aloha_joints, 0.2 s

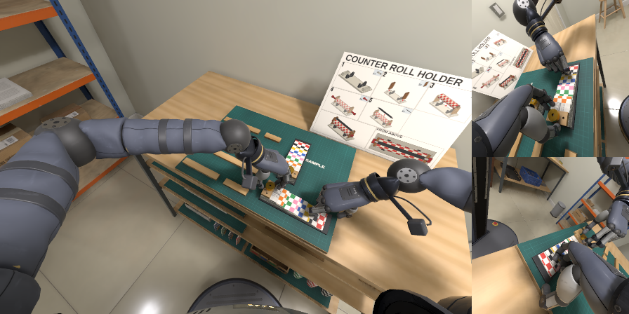R joints 93 87 -122 124 111 -44 -67, 323 -275 25, 0 2 -100, 8 100 2, 34, tips 15 13 110, 15 81 110, 7 43 74, -10 40 66, -21 39 60. L joints 80 15 -95 102 77 -49 3, 409 -121 73, 0 0 -100, -7 100 0, 36, tips 15 -21 124, 24 -72 126, 6 -72 125, -10 -40 66, -22 -39 59. Torso joints 714. Base. Head -3 51. Camera 124 -5 560, 63 -4 -78, -6 -100 0
[1.399, 0.262, -1.649, 1.788, 1.352, -0.847, 0.049, 0.38, 0.015, -0.021, 0.124, 0.024, -0.072, 0.126, 0.006, -0.072, 0.125, -0.010, -0.040, 0.066, -0.022, -0.039, 0.059, 1.625, 1.521, -2.125, 2.171, 1.943, -0.773, -1.174, 0.35, 0.015, 0.013, 0.110, 0.015, 0.081, 0.110, 0.007, 0.043, 0.074, -0.010, 0.040, 0.066, -0.021, 0.039, 0.060, 0.714, 0.000, 0.000, 0.000, -0.059, 0.891]

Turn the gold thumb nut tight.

[1.366, 0.253, -1.641, 1.900, 0.980, -0.979, 0.638, 0.38, 0.015, -0.021, 0.124, 0.024, -0.073, 0.126, 0.006, -0.073, 0.125, -0.010, -0.040, 0.066, -0.021, -0.039, 0.059, 1.620, 1.507, -2.133, 2.167, 1.917, -0.764, -1.153, 0.40, 0.015, 0.013, 0.110, 0.014, 0.088, 0.113, 0.007, 0.043, 0.074, -0.010, 0.040, 0.066, -0.021, 0.039, 0.060, 0.714, 0.000, 0.000, 0.000, -0.058, 0.891]
